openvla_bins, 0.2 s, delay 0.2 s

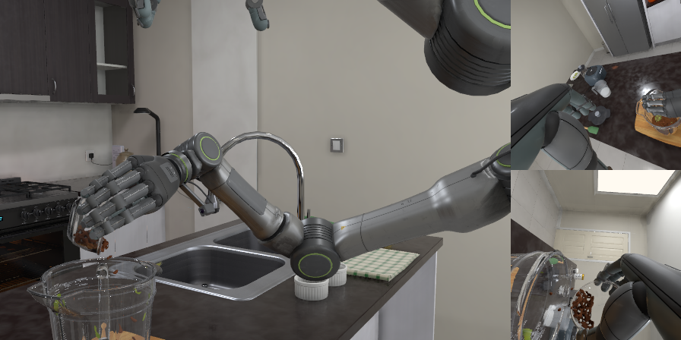R -243 89 764, -79 53 -30, 28 -13 -95, 80, tips 19 11 148, 25 110 150, 5 107 149, -15 105 145, -33 106 130. L -61 -182 581, 0 99 11, 98 -3 22, 114, tips 18 13 147, 25 -124 148, 5 -124 149, -15 -125 145, -33 -123 122. Camera 466, 0 -99 -11

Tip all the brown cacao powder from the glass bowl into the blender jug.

132 128 129 122 116 150 145 128 128 128 128 128 128 128 128 128 128 128 128 128 128 128 128 128 128 128 128 128 255 128 128 128 128 128 128 128 128 128 128 128 128 128 128 128
